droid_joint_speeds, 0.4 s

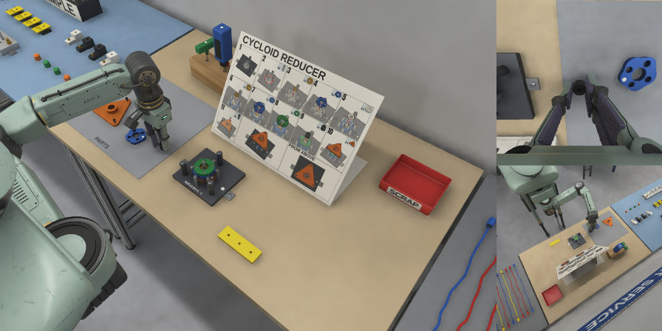R joints -90 102 80 109 -105 -96 -21, 608 252 30, 0 0 -100, 1 100 0, 20. Torso joints 585. Base. Camera 198 -431 831, 48 42 -77, 64 -76 -2

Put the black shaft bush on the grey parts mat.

[0.00, -0.01, 0.01, 0.00, 0.01, 0.00, 0.00, 0.67, 0.000, 0.000, 0.000, 0.000]
